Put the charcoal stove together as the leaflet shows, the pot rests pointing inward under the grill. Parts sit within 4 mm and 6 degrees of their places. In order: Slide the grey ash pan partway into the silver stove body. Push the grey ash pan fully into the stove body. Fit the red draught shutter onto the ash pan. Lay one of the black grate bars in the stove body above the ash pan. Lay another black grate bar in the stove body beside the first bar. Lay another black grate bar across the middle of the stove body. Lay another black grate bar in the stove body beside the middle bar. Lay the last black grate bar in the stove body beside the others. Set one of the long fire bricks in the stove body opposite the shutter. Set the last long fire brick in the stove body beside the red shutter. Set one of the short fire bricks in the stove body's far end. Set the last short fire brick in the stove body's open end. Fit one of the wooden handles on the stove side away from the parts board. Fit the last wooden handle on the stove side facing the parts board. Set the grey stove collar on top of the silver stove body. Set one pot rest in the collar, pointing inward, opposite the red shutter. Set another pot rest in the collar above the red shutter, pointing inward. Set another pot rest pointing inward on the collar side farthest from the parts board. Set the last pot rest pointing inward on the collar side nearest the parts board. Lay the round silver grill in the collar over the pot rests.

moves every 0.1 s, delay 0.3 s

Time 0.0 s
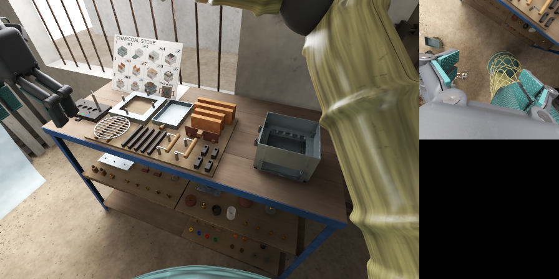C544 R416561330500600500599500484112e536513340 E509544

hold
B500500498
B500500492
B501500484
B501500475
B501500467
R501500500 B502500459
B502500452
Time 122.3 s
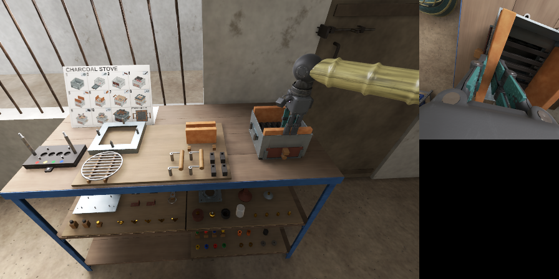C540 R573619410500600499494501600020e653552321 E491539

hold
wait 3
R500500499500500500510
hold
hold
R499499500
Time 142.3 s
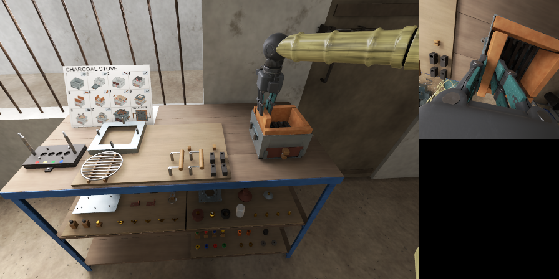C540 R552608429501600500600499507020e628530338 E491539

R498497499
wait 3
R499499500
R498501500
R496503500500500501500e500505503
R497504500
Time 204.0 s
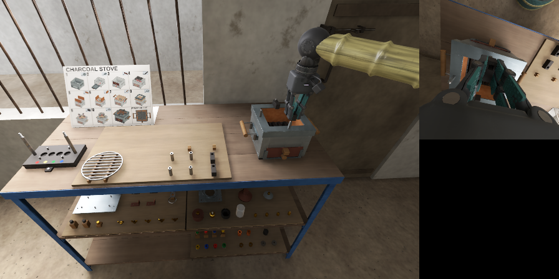C540 R573601412500600499400500494018e652548321 E491539

R498505500
R498505500
R499505500
R499505500
R499505499
R499505499
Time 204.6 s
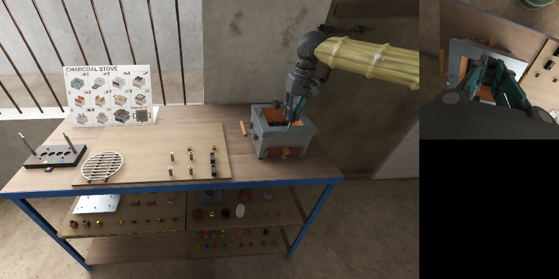C540 R572603412501600500400501494018e651549322 E491539

R500505500
R500505500
R499505500
R499504499
R499504499
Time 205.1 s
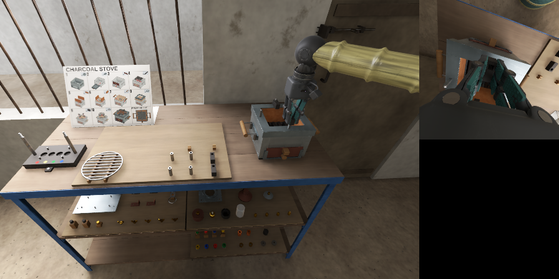C540 R572607412501600500400501494018e652550322 E491539

R499505499
R499505500
R500505500
R500505500
R499505499
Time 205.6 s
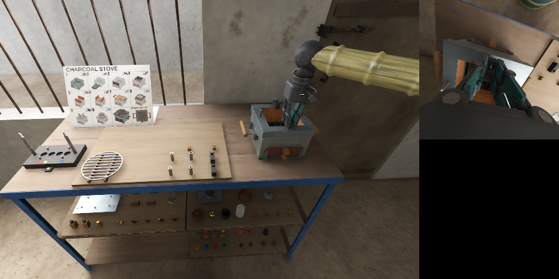C540 R572610412501600500400501494018e652550322 E491539

R499503499
hold
hold
R500500500500500500511
hold
hold
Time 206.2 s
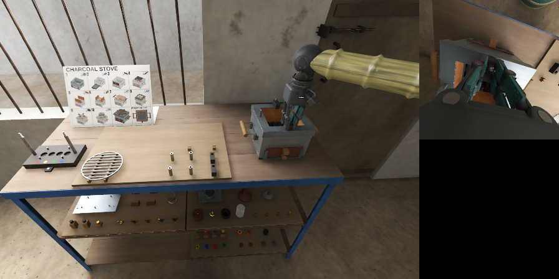C540 R572612412501600500400501494018e652551322 E491539

hold
R499498499
R499492500
R499484500
R499474500e499494499
R498470499e498493500
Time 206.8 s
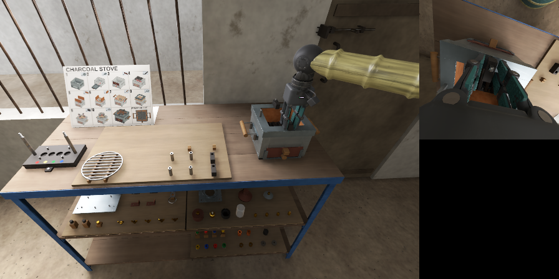C540 R573612412501600500400501494029e652551322 E491539

R494473499e496492502
R487481498
R475494497
R461505496
R449514494e478494523
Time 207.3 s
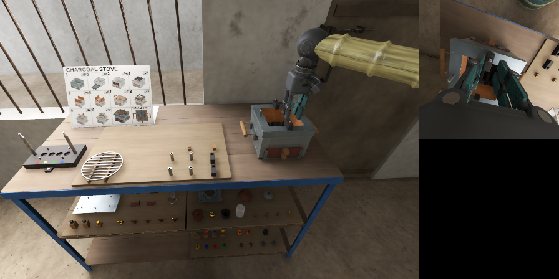C540 R571599412501600500400501493029e650547322 E491539

R441518492e474495527
R440521492e470495529
R440524493e467496530
R441528493e467501530
R443531493
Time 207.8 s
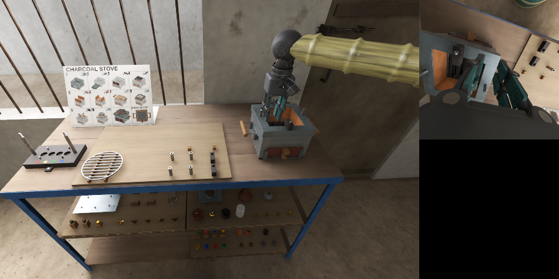C540 R547604409502600500400502494029e638543335 E491539

R445533493499500501500
R447534493e463506528
R451534494e465510526
R458533495e469511522
R471531496e477511516
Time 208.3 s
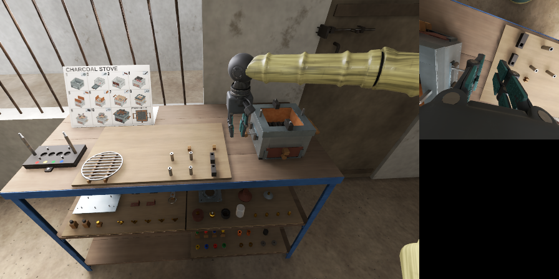C540 R517620405502600499400502494029e618543351 E491539

R483528498e486512511
R493520499
R498513499
R500506500
hold
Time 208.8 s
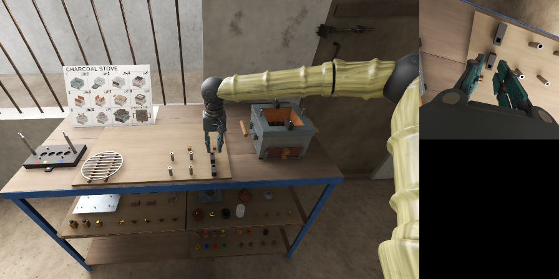C540 R501637403502600499400502494029e607549359 E491539

hold
R500500500
R499504500
R499510501
R499517501500499501500
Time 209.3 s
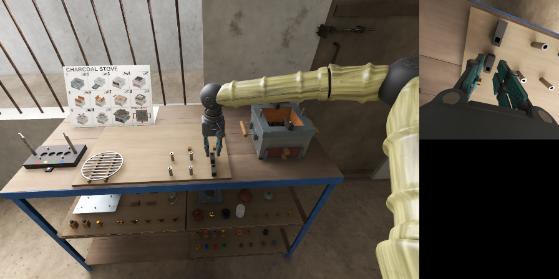C540 R500639403501600499400501494029e607549359 E491539

R500520501e500512503
R501517500e499511503
R500511500e499506502
Re499502501
hold
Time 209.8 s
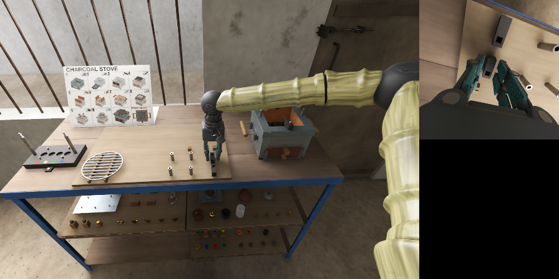C540 R500646403500600499400500493029e606552360 E491539

hold
R500500500
R500500500500500500471
hold
hold
hold
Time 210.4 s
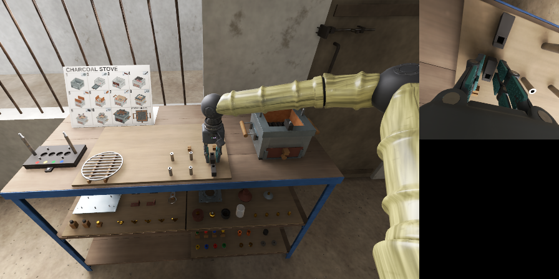C540 R500649404500600499400500493027e606554360 E491539

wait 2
R500492500
R500483500
R504474501e507490494
R509468502500501500500e510489492
R518465506500506500500e516487488
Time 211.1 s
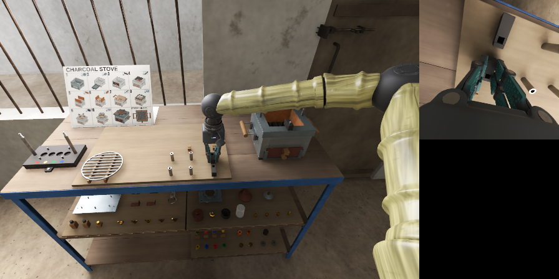C540 R500648403500600499400500493018e606553360 E491539

R527464509500512500500e521486484
R536462511500520499500e526485480
R543459513500527499500e528484477
R546458514500530500500e528484476
R546459514500531500500e526486476
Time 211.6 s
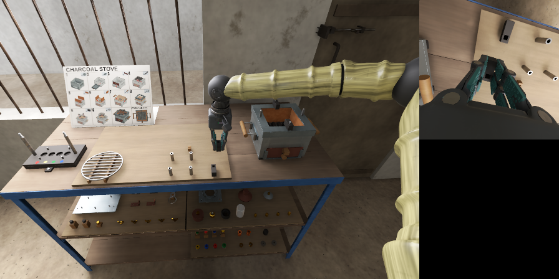C540 R510629406500600499400500505018e616545352 E491539

R547460515500531499500e524488477
R549463516500531499500e522490478
R552467517500531499500e521491478
R554472517500531499500e520495479
R556478518500531499500e519498481
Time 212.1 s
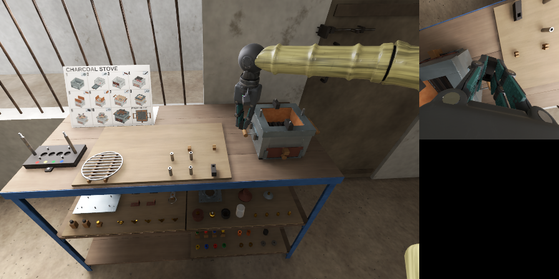C540 R532610413500600500415500553018e628540342 E491539

R558483519500531499500e518500482
R559489519500531499500e516502484
R558492519500529499500e514503486
R554495517500524499500e512504489
R547497515501517499500e509504492
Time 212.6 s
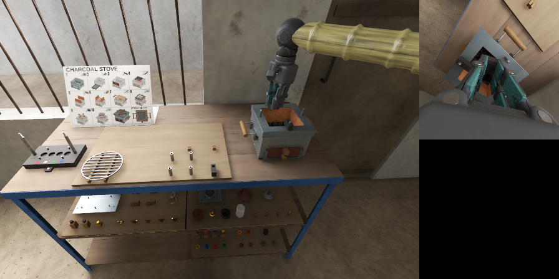C540 R565595424500600499463501593018e641538329 E491539

R534508511501509499500e507506495
R521517507e505509499
R509519504
R503513501
R500506499
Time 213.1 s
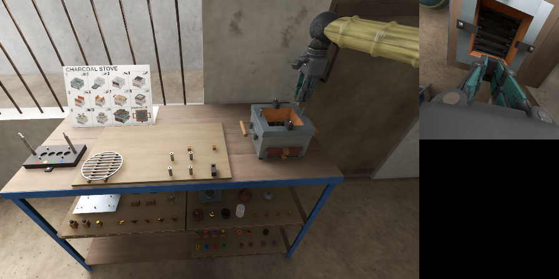C540 R589596431500600500494500600018e646541326 E491539

hold
hold
hold
R499501500
R499503500499500500500
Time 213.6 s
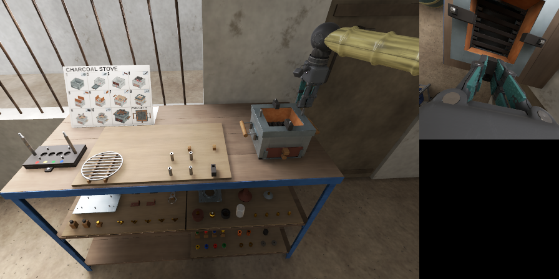C540 R591601432501600500494500600018e646543325 E491539

R499504500
R500504501
R500504500
R499505499
R499505499
R500505500
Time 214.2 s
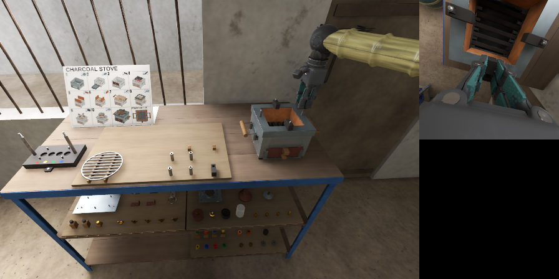C540 R591603432501600499494501600018e646543326 E491539

R500504500
R499505499
R499505499
R499505499
R499504500
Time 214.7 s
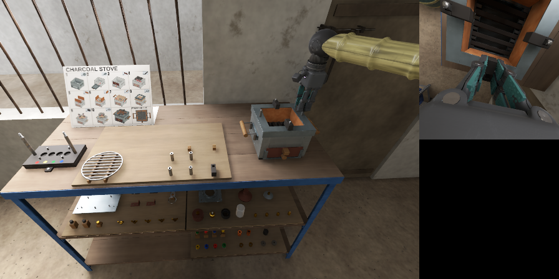C540 R591606432501600499494501600018e646544326 E491539

R499504500
R499505500
R500505499
R500505499
R499504499
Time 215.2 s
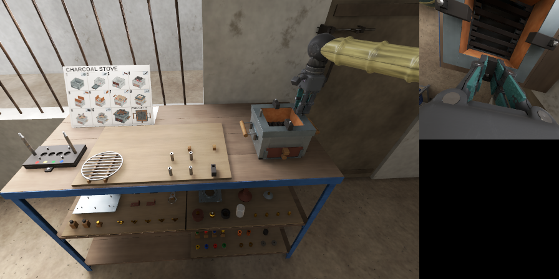C540 R591610432501600499494501600018e646545326 E491539

R499503500
Re500504502
hold
hold
R499499500
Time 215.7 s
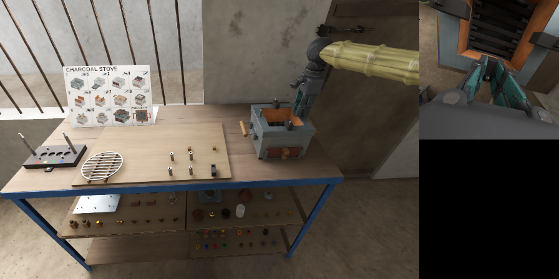C540 R591612432501600499494501600018e647546327 E491539

hold
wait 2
R500499499500500500511
R500500499
hold
R499499500
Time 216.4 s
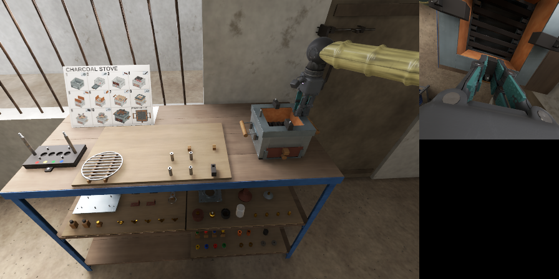C540 R591612432501600499494501600018e646546327 E491539

hold
R499495500
R499488499
R498478499500499499500
R496469498
R488470494500502500500
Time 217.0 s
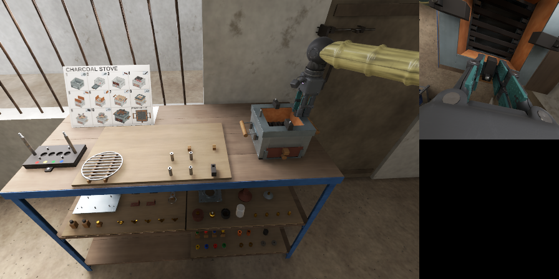C540 R591611432501600499494501600029e646545326 E491539

R477477488500505500500e497491499
R464490481500512500500e496494502
R452500475500521500500e494492503
R444505471500527500500e491490505
R441507470500530501500e488488507
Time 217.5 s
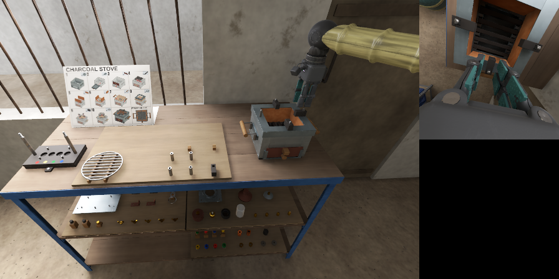C540 R586598430501600499497501600029e645540326 E491539

R442511470500531501500e486487509
R443513470500531501500e483487511
R443516470499532501500e480487513
R443518470499532501500e477487515
R444522471500532501500e473488518
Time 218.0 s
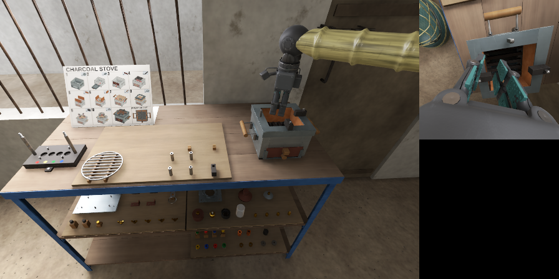C540 R558601415501600500543500590029e640535329 E491539

R447527472500531500500e471489519
R449532473499531501500e468491521
R449534474500532501500e465492522
R452535475500528501500e463494523
R455535476500522501500e462498523
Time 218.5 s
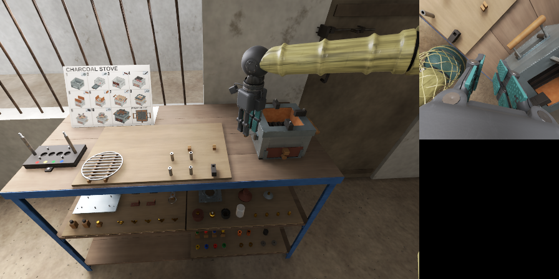C540 R526613398502600499589499546029e623526339 E491539

R464533481500515501500e468502520
R475533488e476507517
R487527494e486509512
R495519497
R499510499
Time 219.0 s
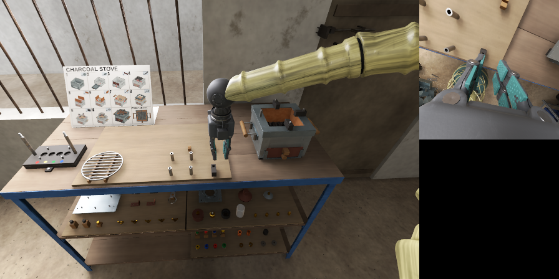C540 R504632387502600499600498507029e606526350 E491539

hold
R499500500
hold
hold
R500503500
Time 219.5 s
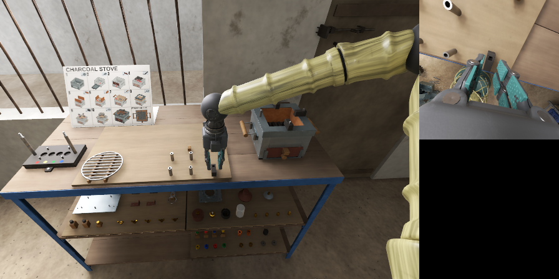C540 R502639386501600499600499507029e604527352 E491539

R499508501
R499515502
R499520502e496511507
R499519501e498510506
R500513500e498507504
R500507500
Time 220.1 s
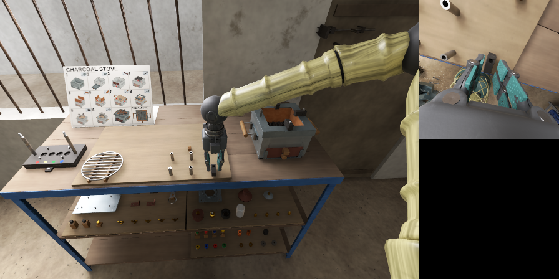C540 R502643386501600499600499507029e602530354 E491539

hold
hold
R500499500500500500471
hold
hold
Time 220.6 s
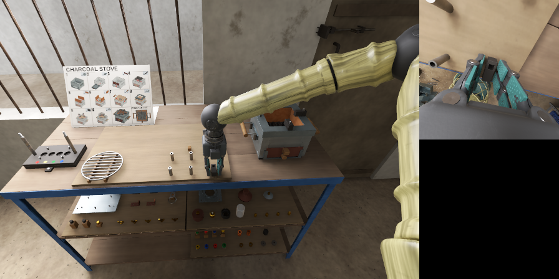C540 R501648387501600499600499507029e601532356 E491539

hold
hold
hold
R500492499
R501483500
R504474503e509490491
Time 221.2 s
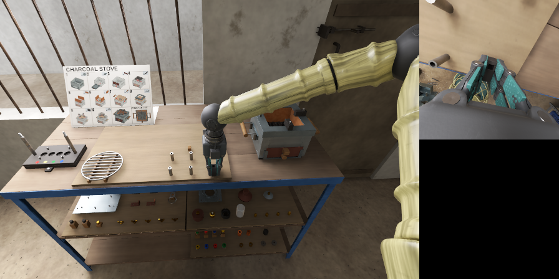C540 R502648387501600499600499507018e601532356 E491539

R508469507e513491489
R515469513500495500500e518494488
R521471518500488500500
R526472522500480500500
R528472524500473500500e524504487
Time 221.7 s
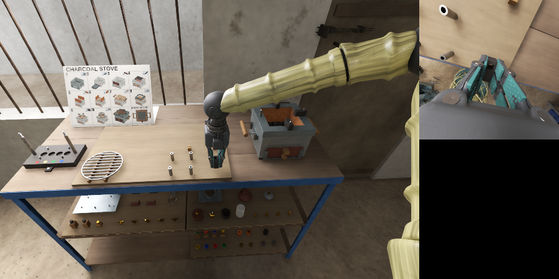C540 R505635390501600499599499510018e607528351 E491539

R529471525501470499500e523506488
R529470525501469499500e521505489
R528470525500469499500e518504490
R528471525500469500500e516504490
R529472524500469500500e514504491
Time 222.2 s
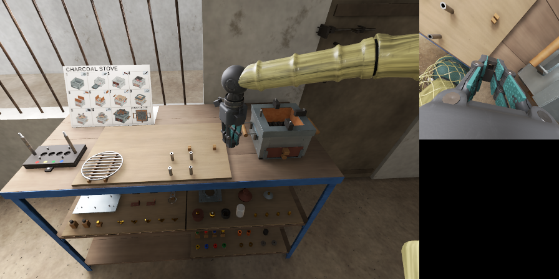C540 R520620402501600500584500555018e619530344 E491539

R529470524501469499500e513504492
R529471524501469499500
R528472525500469499500
R528474525500469499500
R528477525500471499500e505505498
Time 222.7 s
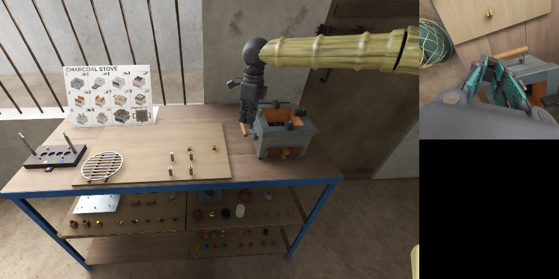C540 R536605415500600500540500592018e627532339 E491539

R526482522500478499500
R522490518500486499500
R514504512501493500500
R506516506501497500500
R502518502
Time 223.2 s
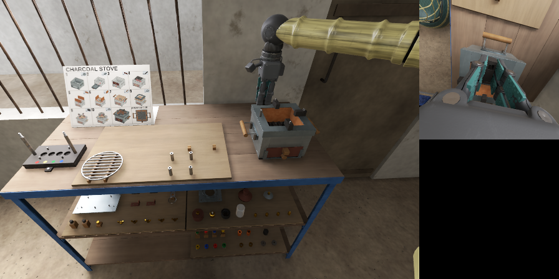C540 R550594428501600499497501600018e629533338 E491539

R500514500
R499507499
hold
hold
hold
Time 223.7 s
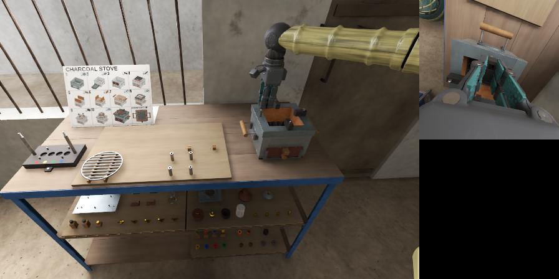C540 R552602429501600499494501600018e630536339 E491539

hold
R499500500
R500502501499500500500e500505503
R500504502
R500505502
R500505500
R499504499
R499505499
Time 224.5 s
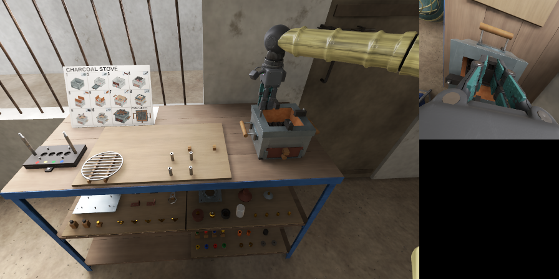C540 R552603430501600499494501600018e630538340 E491539

R499505500
R500505500
R500505499
R500505499
R499505500
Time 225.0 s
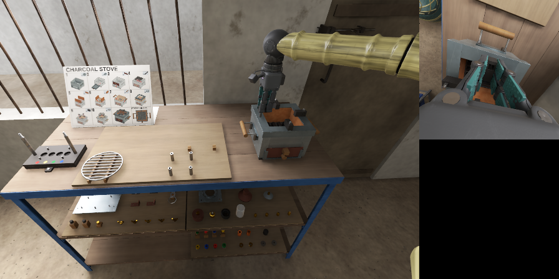C540 R552606430501600499494501600018e630538340 E491539

R499505500
R499505499
R500504499
R500504499
R499505500
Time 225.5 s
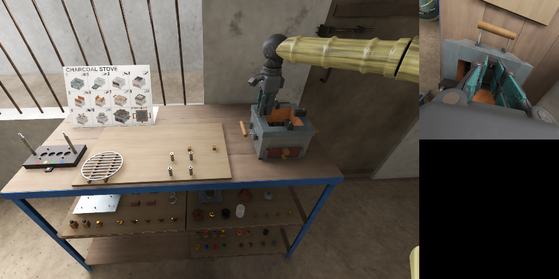C540 R552610430501600499494502600018e630539340 E491539

R499504500
hold
hold
R499499499500500500511
hold
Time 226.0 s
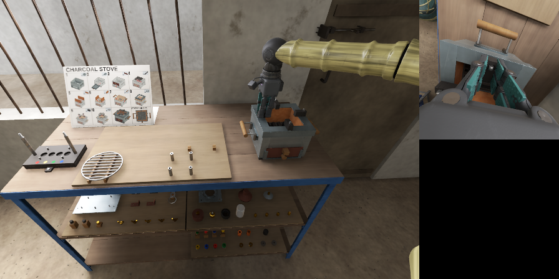C540 R552612430501600499494501600018e630540340 E491539

hold
R500500500
hold
R499495499
R499487499e500498499
R499477499e500496498
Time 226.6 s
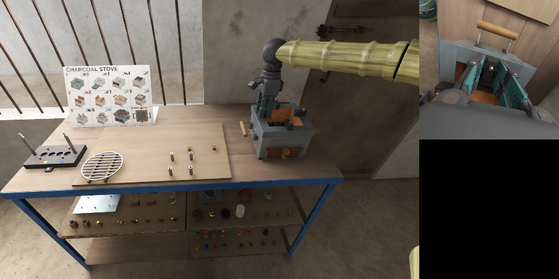C540 R552612430501600499494501600029e630540341 E491539

R499469500
R494472497501500500500
R484482493502500500500
R469496486505500500500
R455506481509500500500e494494502
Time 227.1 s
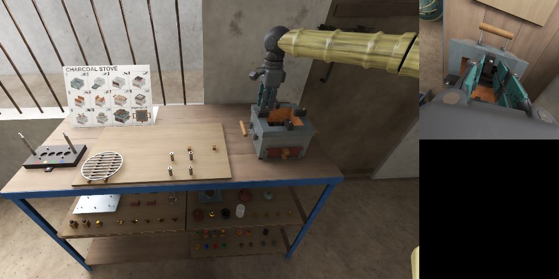C540 R551600430501600499494501600029e630536339 E491539

R445513476513500501500e493496504
R441515474516500501500e489493505
R439515473518500501500e484490507
R438515473519499502500e478488510
R437515473519499502500e471487514
